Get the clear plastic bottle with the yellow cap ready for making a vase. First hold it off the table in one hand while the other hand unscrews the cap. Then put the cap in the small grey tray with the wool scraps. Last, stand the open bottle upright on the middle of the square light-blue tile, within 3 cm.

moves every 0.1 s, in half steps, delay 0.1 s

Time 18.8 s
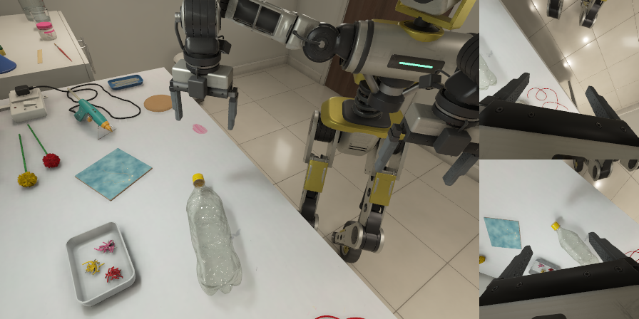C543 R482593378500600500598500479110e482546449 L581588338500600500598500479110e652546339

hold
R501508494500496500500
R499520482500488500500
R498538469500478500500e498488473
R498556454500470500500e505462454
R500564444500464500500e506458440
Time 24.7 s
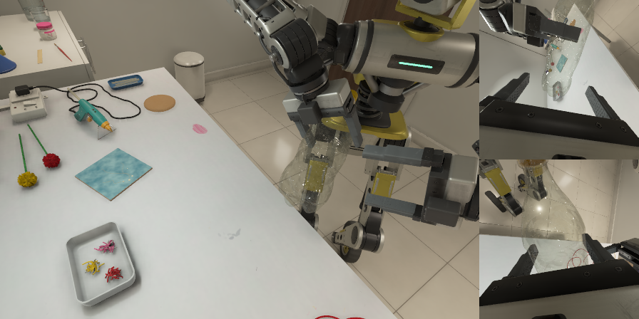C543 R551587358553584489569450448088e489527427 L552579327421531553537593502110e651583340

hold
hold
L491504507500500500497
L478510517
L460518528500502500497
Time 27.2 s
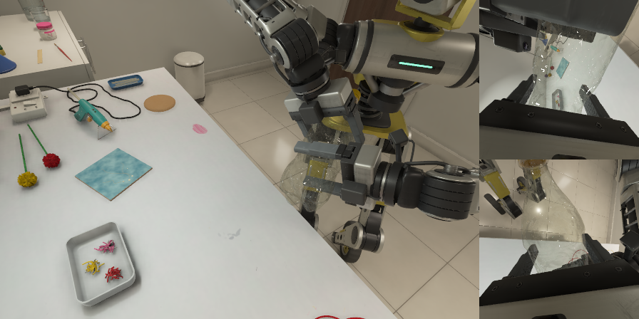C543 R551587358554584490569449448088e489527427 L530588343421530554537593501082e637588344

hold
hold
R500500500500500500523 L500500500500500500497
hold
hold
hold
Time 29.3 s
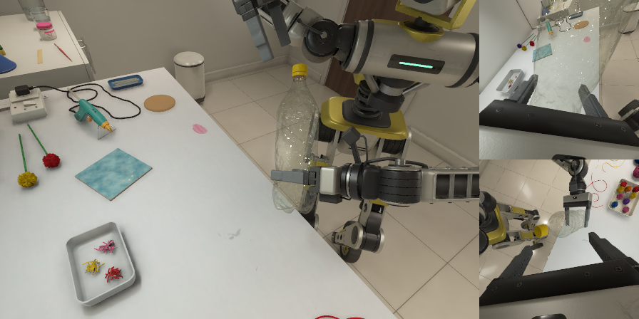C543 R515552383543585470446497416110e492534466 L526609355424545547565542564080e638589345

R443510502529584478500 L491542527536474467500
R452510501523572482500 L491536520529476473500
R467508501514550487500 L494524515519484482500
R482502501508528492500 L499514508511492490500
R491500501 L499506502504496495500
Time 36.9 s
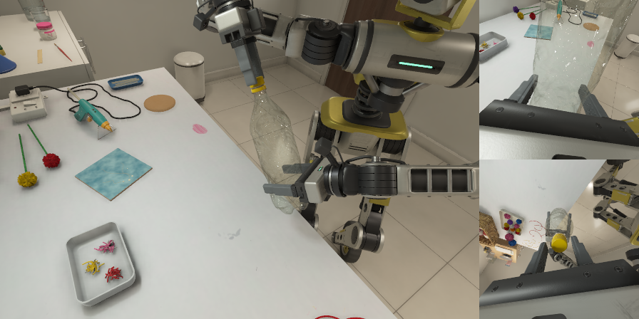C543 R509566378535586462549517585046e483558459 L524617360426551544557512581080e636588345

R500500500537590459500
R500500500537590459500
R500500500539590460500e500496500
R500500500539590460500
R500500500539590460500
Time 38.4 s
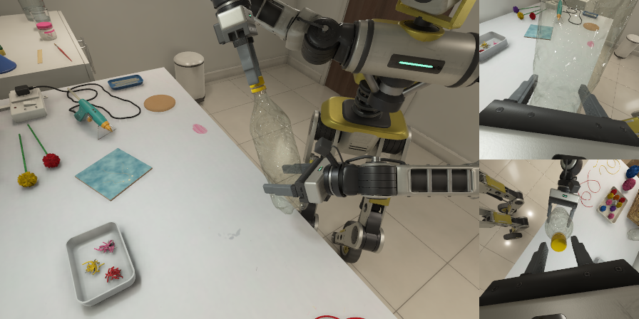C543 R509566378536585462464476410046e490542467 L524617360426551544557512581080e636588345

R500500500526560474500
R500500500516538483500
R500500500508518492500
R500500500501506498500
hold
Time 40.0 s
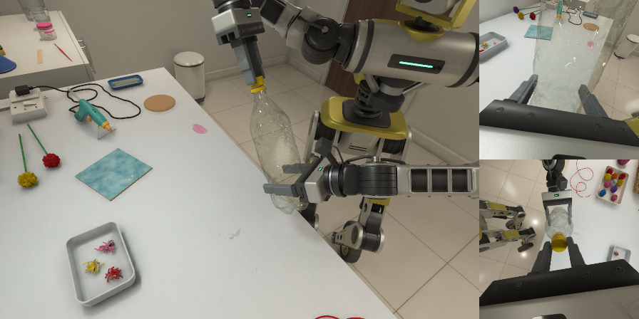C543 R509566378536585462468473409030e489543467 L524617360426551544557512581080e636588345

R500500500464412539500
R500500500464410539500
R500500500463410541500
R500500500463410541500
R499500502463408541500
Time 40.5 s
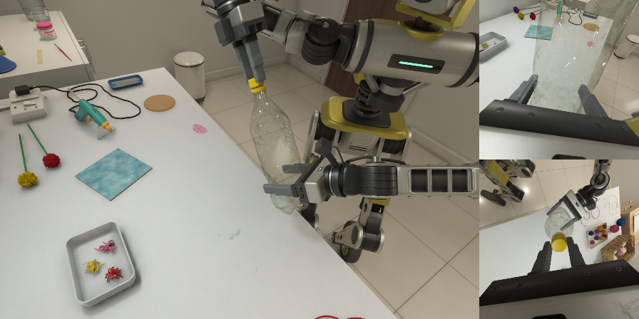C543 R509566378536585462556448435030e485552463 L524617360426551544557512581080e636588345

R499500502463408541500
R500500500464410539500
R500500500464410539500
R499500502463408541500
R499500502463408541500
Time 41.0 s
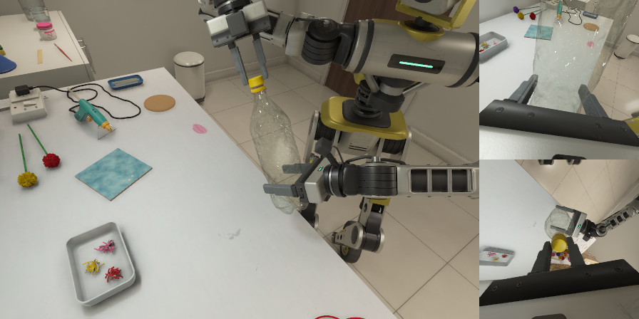C543 R509566378536585462593470521030e483556461 L524617360426551544557511581080e636588345

R499500502463410541500
R500500500463410541500
R499500502463410541500
R499500502463410541500
R499500502463408541500
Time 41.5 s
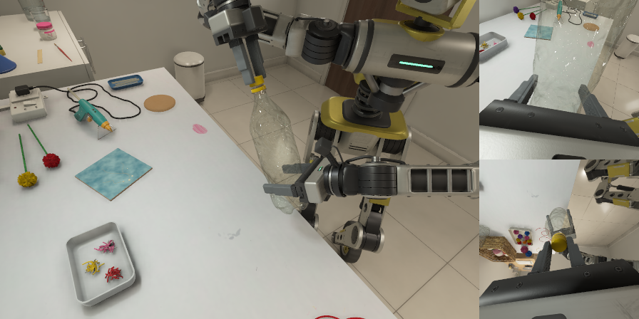C543 R509566378536585462545520587030e483558460 L524617360426551544557512581080e636588345

R500498500463408541500
R500500500463410541500
R499500502463410541500
R499500502461410540500
R500500500462412538500
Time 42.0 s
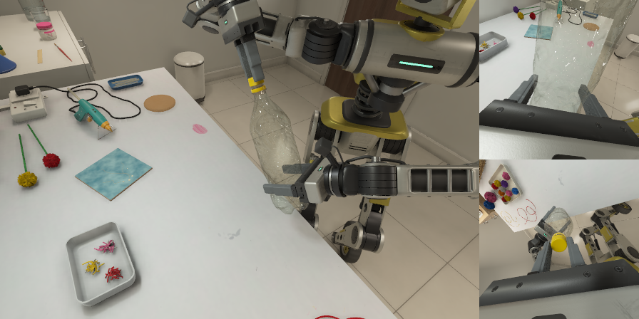C543 R508566379536585463456551574030e482559458 L524617360426551544557512581080e636588345

R500498500465420535500
R500498500475440528500
R500500500484460517500
R499496502492480508500
R497492503
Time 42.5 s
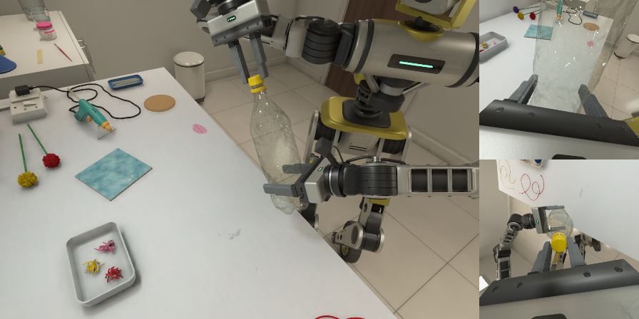C543 R508565379536585463418548531030e482560458 L524617360426551544557512581080e636588345

hold
hold
hold
R496490505
R489478510
R476472511499502502500
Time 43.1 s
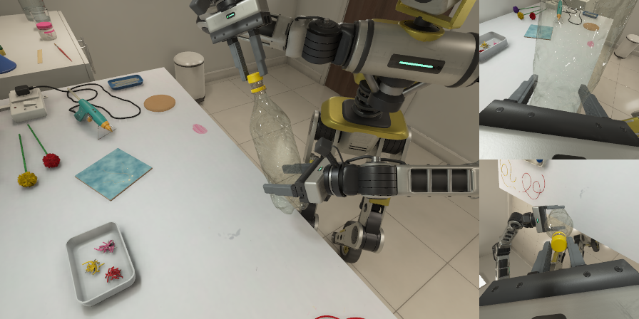C543 R507563380536585463418548531030e482560457 L524617360426551544557512581080e636588345

R462476503499504506500
R441508481499508513500
R427546458497514518500
R419572446495518522500
R415580440494518524500 L499498497
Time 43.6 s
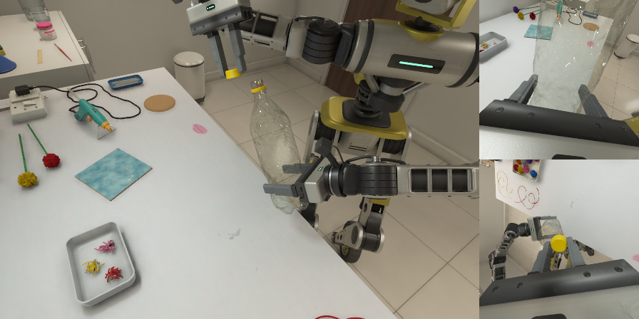C543 R493566375524588459416540537030e481560456 L524617360426551544557512581080e636588345

R414584437496518524500 L498488484503496503500
R414584437496518524500 L497476471507490509500
R414582437494518524500 L499464452509486515500
R414582437492520523500 L499452436512482518500
R412582436494520524500 L496446429514480519500
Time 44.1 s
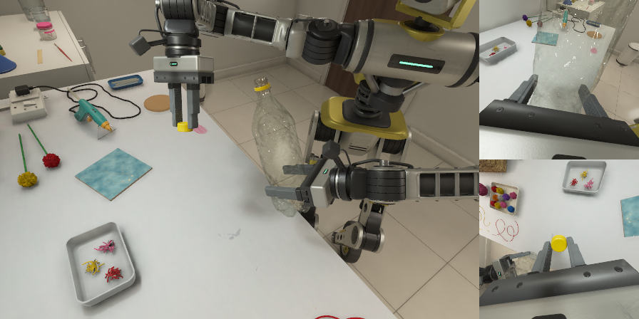C543 R470588358498589454417524550030e480561451 L523611352419543541549511586080e639589344

R414582437493518525500 L497446427514480519500
R414582437492518525500 L498444429513482521500
R413580439492518525500 L498444429515482522500
R413580439492518523500 L497444427515482522500
R415580440492518523500 L498446428515482522500
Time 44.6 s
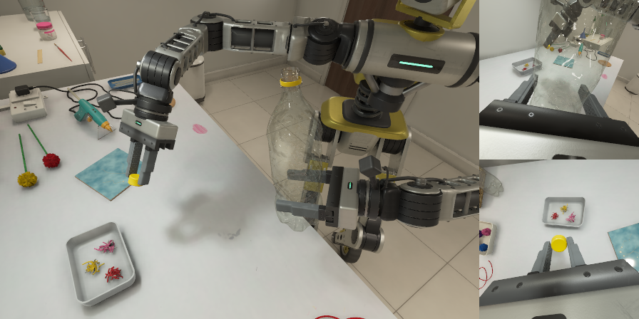C543 R446610341471583451422510562030e478569436 L523596332407521529531507595080e640591345

R419578441492518523500e507536429 L499446432515482522500
R426572444492516523500 L499450436513484521500
R442550458494512519500 L499462452511488516500
R465534474495508511500 L500478470507492509500
R483514488 L500488485502496505500
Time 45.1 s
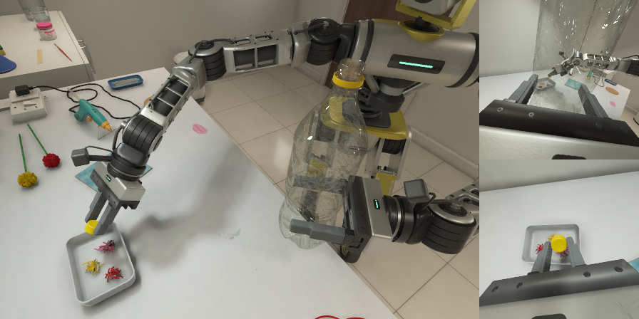C543 R427628328451573453431500572030e481578419 L522584316402502517517499598080e636591346

R495506496499500502500
hold
hold
R499510497
R497522497
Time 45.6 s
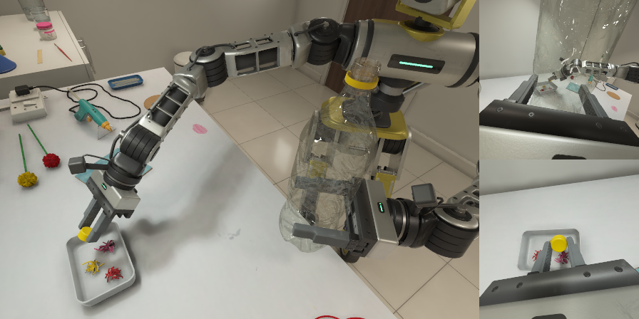C543 R426629327450572452431500572030e481579418 L522583315401500516516499599080e636591346

R493540495
R491550496
R492548494
R493538495
R495528496
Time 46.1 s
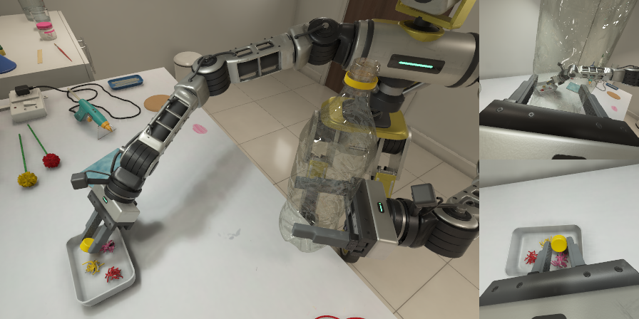C543 R424640325450572452431500572030e484584413 L522583315401501516516499599080e636591346

R497516497500500500510
R498506499
hold
hold
hold
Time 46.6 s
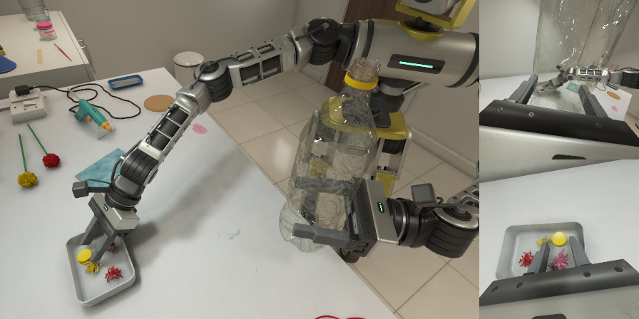C543 R423644325450572452431500572040e485585412 L522583315401501516516499599080e636591346

hold
R503482503
R510462507
R519432512497498501500
R532410516496494500500
R555406515491486501500
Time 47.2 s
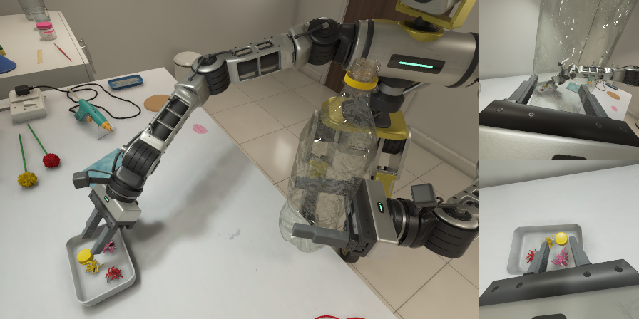C543 R426633327450571451430501572040e481579421 L522583315401501516516499599080e636591346

R579412510487476501540
R595422506482468501540
R605424504478464501540
R610426504478464501530
R610426504475464502500
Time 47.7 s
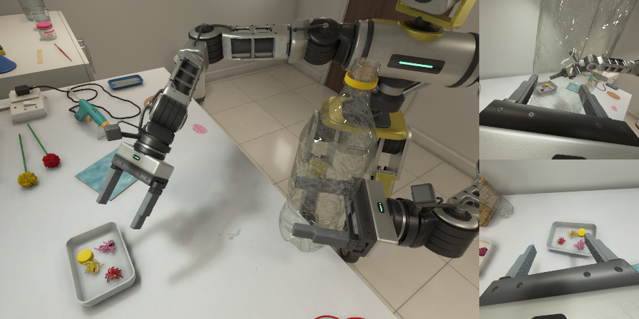C543 R450610329464561429414509551110e478568441 L522583315401500517517499599080e636591346

R611426504474464504500
R611424504474464504500
R611424506474464504500
R611424506472466505500
R611422506471468507500e506490531
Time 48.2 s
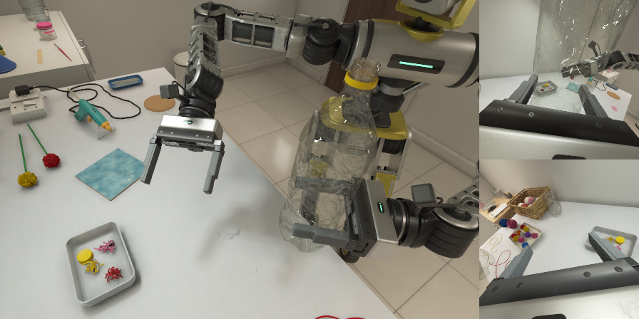C543 R480590331488541409402513518110e481560453 L522583315401500517517499599080e636591346

R610422508471468507500e506500522
R610422508471468507500
R609424510469470506500
R606426511469472506500
R598430510471474507500
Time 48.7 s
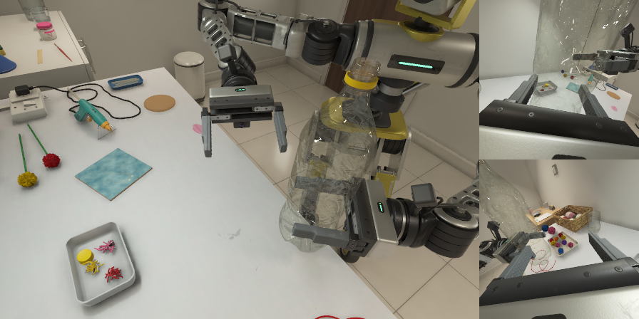C543 R509568333514514402401507487110e481561456 L522583315401501516516499599080e636591346

R573448507478480506500
R546468505486488503500
R523484503493494501500
hold
hold
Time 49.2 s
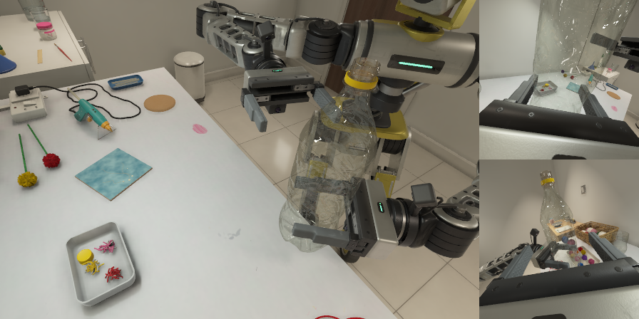C543 R524558335526500403403500474110e481563454 L522583315401501516516499599080e636591346

hold
hold
R503500488
R506500472500500500497
R512502451
R518500434501500498497
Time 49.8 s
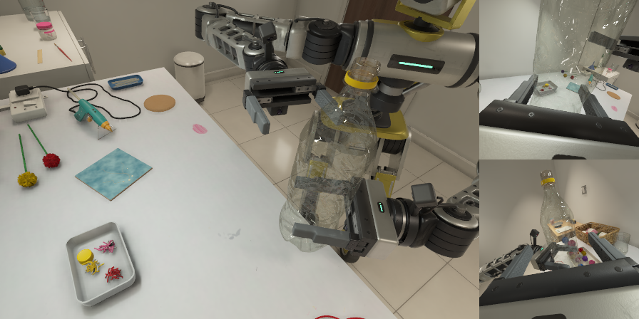C543 R525558330526500403403500474107e479564446 L522583315401501516516499599080e636591346

R521500426
R518500427501500498497
R516500437
R514500447500502500497
R511500464e505500459
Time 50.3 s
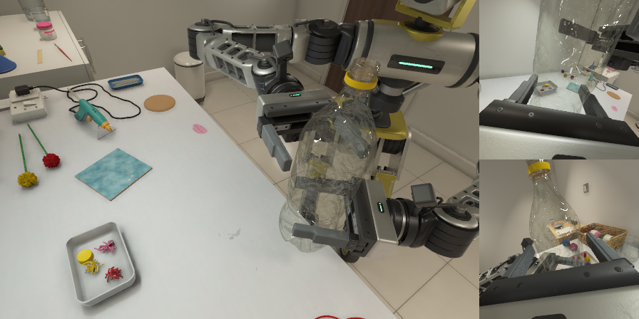C543 R530559312526500404404501474098e479568425 L522583315401501516516499599080e636591346

R505500478
R501498492
hold
hold
R500500500500500500497
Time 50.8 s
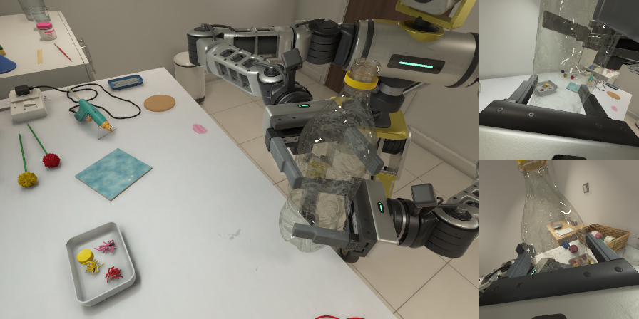C543 R531559308526500403403501474098e479567422 L522583315401501516516499599080e636591346

hold
R500500500500500500497
hold
R500500500500500500497
hold
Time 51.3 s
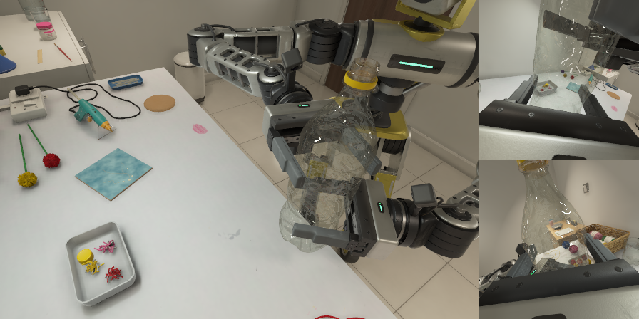C543 R531558308526500403403501474090e479567422 L522583315401501516516499599080e636591346

R500500500500500500497
hold
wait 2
L500500500500500500530
hold
hold
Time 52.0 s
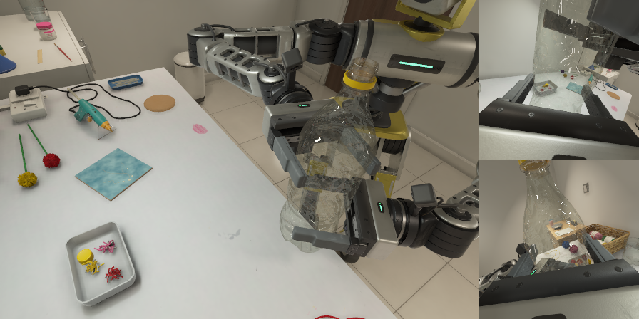C543 R531559308526500403403501474088e479567422 L522583315401501516516499599110e636591346

hold
L507500499
L521500496
L544500493
L570500489
R492502503500502500500 L587500485
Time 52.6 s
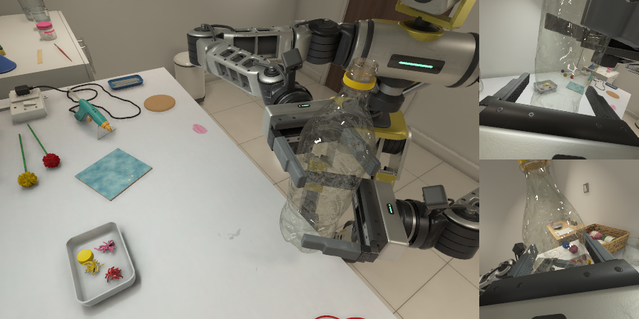C543 R531559308526500403403501474088e479567422 L529582314401501516516499599110e645594344

R476506511500508500500 L591500485
R448512525500520500500 L577498487
R417520541500532500500 L554498491
R395528551500538500500 L530500496
R387530556500542500500
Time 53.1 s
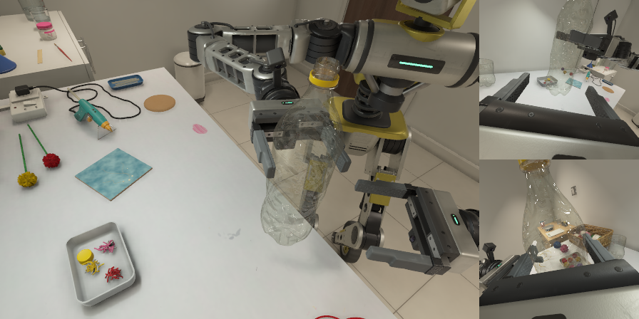C543 R517562314508500400400501492088e478568435 L549582310401501516516499599110e660596344

R384530557500544500500
R383530559500544500500
R385532559500544500500
R384530561499544502500
R384532561502544501500
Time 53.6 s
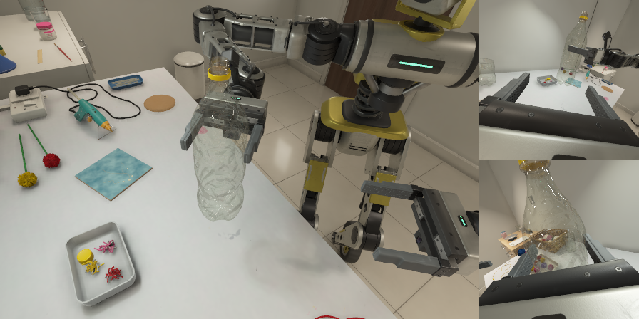C543 R485570330468500405405501532088e480562452 L550583310401500516516499599110e660596344

R385532564500544500500e508492532
R388532567500546500500e507496525
R390532573500546500500e507494520
R395536577502544501500e506492516
R398538580502544501500e504496515
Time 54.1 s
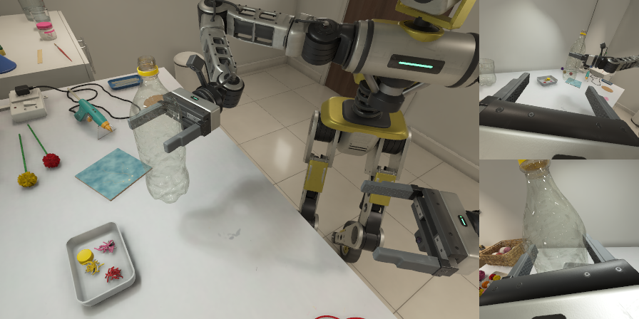C543 R455579349432500427427501568088e482560459 L549583310401500517517499599110e660597344

R400536581500546500500
R400534581500546500500
R402538582500544500500
R402536582500544500500
R406538582500544500500
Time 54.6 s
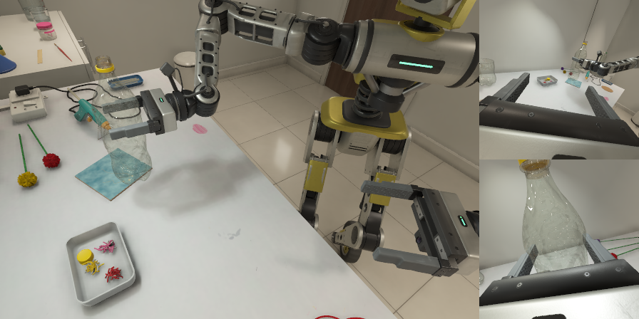C543 R427589372408499461461500592088e482560458 L549583310401501516516499599110e660596344

R412538578500542500500
R427542562501534498500
R452544540501524498500
R476544520500512500500
R493536506500504500500
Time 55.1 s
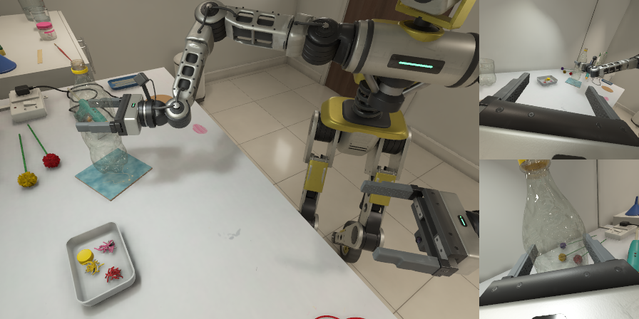C543 R408600388400500490490500600088e480563452 L549583310401501516516499599110e660596344

R500524500
R501516498
R500508500
hold
hold
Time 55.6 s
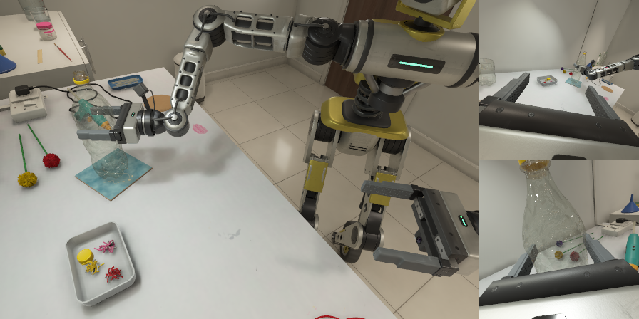C543 R408604389400499491491500600088e480565450 L550583310401500516516499599110e660596344

R499502502501500498500
R500500504501500498511
hold
hold
hold
R500498500500500500511
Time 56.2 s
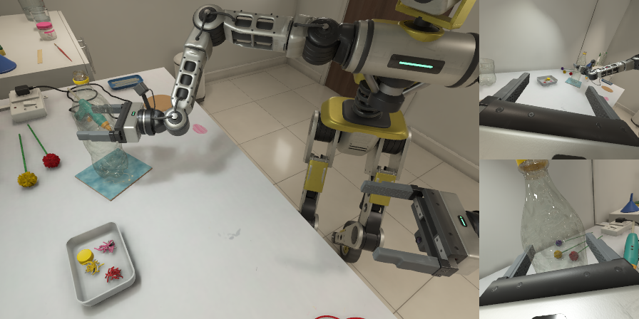C543 R408604389400500491491500600099e480564451 L549583310401500516516499599110e660596344

R509498499
R522498501
R540498504
R557496505
R571492507
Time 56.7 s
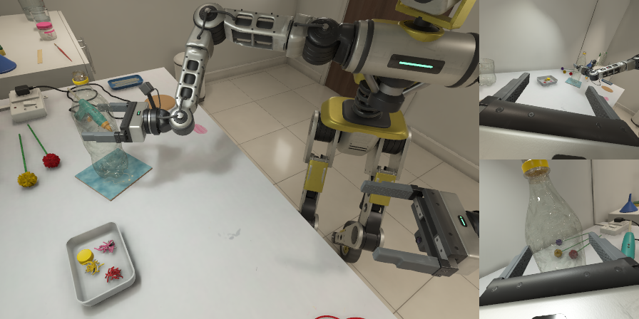C543 R414604390400500491491500600110e480563453 L549583310401500517517499599110e660596344

R577486507
R582480507
R580476506
R561480505e502502510
R538488503
